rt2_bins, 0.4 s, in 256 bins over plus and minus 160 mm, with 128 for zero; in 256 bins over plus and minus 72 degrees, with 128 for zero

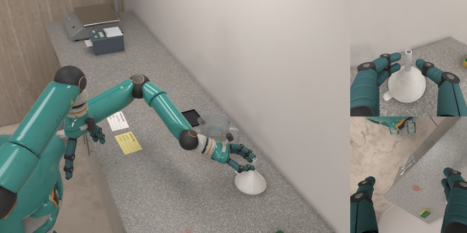R 299 56 1236, 0 0 -100, 0 100 0, 126, tips 0 -75 146, 12 74 147, -12 74 147. L 705 424 1017, 90 25 -36, 26 -97 -1, 28, tips 0 22 145, 12 -22 146, -12 -23 146. Camera 779 -524 1914, -28 74 -61, 93 36 1

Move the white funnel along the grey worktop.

0 128 128 128 128 128 128 0 128 128 128 128 128 128 128 128 128 133 129 126 127 128 128 218 128 126 128 128 131 128 128 130 128
